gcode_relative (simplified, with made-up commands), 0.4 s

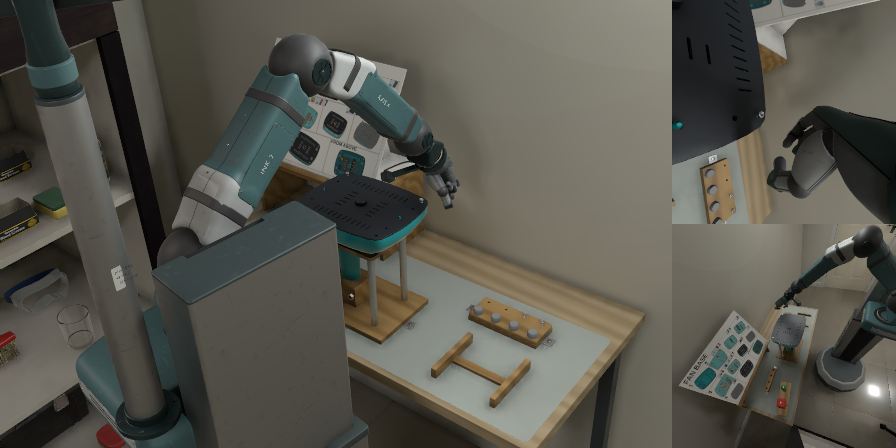R 124 -639 285, -37 -18 -91, 61 -79 -9, 9, tips 17 30 107, 17 64 108, 6 44 74. Base. Camera -866 448 1194, 66 -52 -54, -65 -76 -7

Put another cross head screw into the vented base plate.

G91 G1 X-57.4 Y-28.9 Z-62.1 A0.0 B0.7 C-4.3 S9.2
